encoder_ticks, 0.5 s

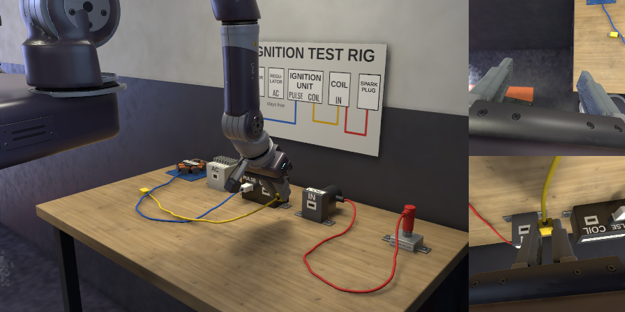R joints 17 44 51 83 -11 -35 1, 488 -297 79, 59 -7 -80, 13 99 1, 19. L joints 61 0 35 141 115 41 -17, 298 348 300, 68 2 -73, -27 -92 -28, 94. Torso joints 888. Base. Camera -368 -706 437, 82 50 -28, 52 -85 -1
2246,2549,2625,2998,1923,1649,2061,19,2747,2049,2441,3647,3359,2512,1850,94,888,0,0,2048

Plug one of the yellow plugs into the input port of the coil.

2311,2638,2585,2908,1896,1690,2068,0,2747,2048,2442,3647,3360,2512,1849,94,888,0,0,2048
